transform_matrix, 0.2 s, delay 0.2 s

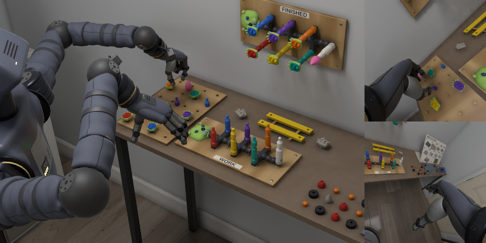R 432 -88 325, 0 0 -100, 100 0 0, 96, tips 15 -12 123, 21 106 124, 4 106 125, -13 107 122, -28 104 102. L 494 479 129, 0 0 -100, -78 -62 0, 15, tips 14 -25 124, 15 -68 125, 7 -44 74, -10 -40 66, -22 -39 59. Base. Camera 485 -1261 1205, 1 81 -58, 100 -5 -7
right matrix: 0.000 1.000 0.000 0.432 1.000 0.000 0.000 -0.088 0.000 0.000 -1.000 0.325; gripper: 0.096; thumb: 0.015 -0.012 0.123; index: 0.021 0.106 0.124; middle: 0.004 0.106 0.125; ring: -0.013 0.107 0.122; little: -0.028 0.104 0.102
left matrix: 0.624 -0.781 0.002 0.494 -0.781 -0.624 -0.005 0.479 0.005 0.001 -1.000 0.129; gripper: 0.015; thumb: 0.014 -0.025 0.124; index: 0.015 -0.068 0.125; middle: 0.007 -0.044 0.074; ring: -0.010 -0.040 0.066; little: -0.022 -0.039 0.059
base: 0.000 0.000 0.000

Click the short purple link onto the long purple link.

right matrix: 0.000 1.000 0.000 0.433 1.000 0.000 0.000 -0.088 0.000 0.000 -1.000 0.324
left matrix: 0.777 -0.629 -0.003 0.483 -0.629 -0.777 0.004 0.501 -0.004 -0.001 -1.000 0.085; thumb: 0.015 -0.025 0.124; index: 0.015 -0.069 0.125
